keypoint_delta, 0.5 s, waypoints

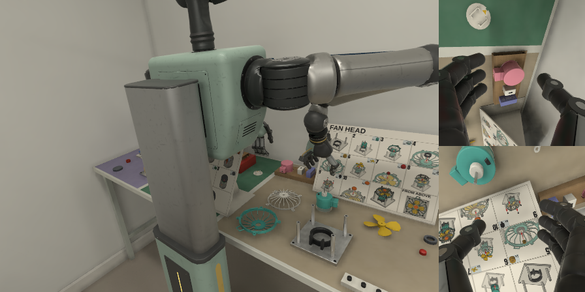R 342 501 924, 22 92 31, -57 -13 81, 71, tips 0 -45 145, 23 43 146, 0 44 147, -23 43 146. L 173 503 1196, 31 93 21, 59 -36 72, 69, tips 0 44 145, 23 -42 146, 0 -43 147, -23 -42 147. Base. Camera 655, -4 37 93, 99 12 0

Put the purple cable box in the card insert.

done
